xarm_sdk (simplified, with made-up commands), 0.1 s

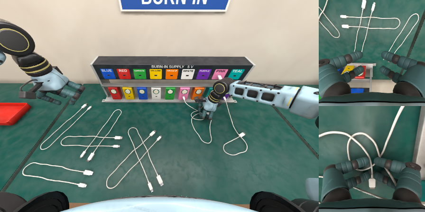R 503 -252 -4, 2 14 -99, 99 -11 0, 7, tips 19 -12 109, 19 11 108, -19 11 108, -19 -11 109. L 406 346 213, 0 0 -100, 0 100 0, 33, tips 19 25 110, 19 -25 110, -19 -25 110, -19 25 110. Base. Head 0 50. Camera 130 1 520, 64 0 -77, 0 -100 0
right.set_servo_cartesian([502.6, -252.4, -4.1, 179.9, -8.3, 84.0])
right.set_gripper_position(54)
right.move_thumb(18.6, -12.0, 108.9)
right.move_index(18.6, 11.3, 108.4)
right.move_middle(-18.6, 11.1, 108.3)
right.move_ring(-18.6, -11.2, 108.6)
left.set_servo_cartesian([406.4, 345.7, 212.5, -179.9, -0.1, -179.9])
left.set_gripper_position(253)
left.move_thumb(18.6, 24.9, 109.6)
left.move_index(18.6, -24.5, 109.6)
left.move_middle(-18.6, -24.5, 109.6)
left.move_ring(-18.6, 24.6, 109.6)
base.move(0.0, 0.0, 0.0)
head.move(0.0, 50.1)

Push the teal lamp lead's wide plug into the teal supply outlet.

right.set_servo_cartesian([502.7, -252.7, -4.8, 180.0, -8.3, 84.0])
right.set_gripper_position(78)
right.move_thumb(18.6, -12.5, 109.3)
right.move_index(18.6, 14.0, 109.9)
right.move_middle(-18.6, 13.5, 109.6)
right.move_ring(-18.6, -12.4, 109.5)
left.set_servo_cartesian([406.6, 345.5, 212.6, -180.0, -0.1, -179.9])
left.set_gripper_position(255)
left.move_thumb(18.6, 24.7, 110.0)
left.move_index(18.6, -24.8, 109.8)
left.move_middle(-18.6, -24.8, 109.8)
left.move_ring(-18.6, 24.9, 109.7)
base.move(0.1, 0.0, 0.0)
head.move(0.0, 50.0)
